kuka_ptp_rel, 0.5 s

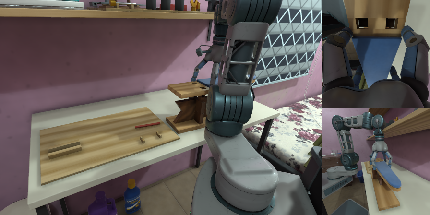R joints 68 10 -13 116 1 77 13, 171 -413 177, 0 0 -100, -5 -100 0, 136, tips 0 -85 158, 89 0 158, 0 70 158, -69 0 158. Torso joints 491. Base. Camera 173 399 447, 24 -86 -45, -96 -29 3

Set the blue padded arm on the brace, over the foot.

PTP_REL {A1 -0.13, A2 0.25, A3 0.24, A4 2.14, A5 -0.20, A6 -2.39, A7 0.09}
GRIP(120.7)
SET_ring({ring_x 0.0, ring_y 1.0, ring_z 0.0})
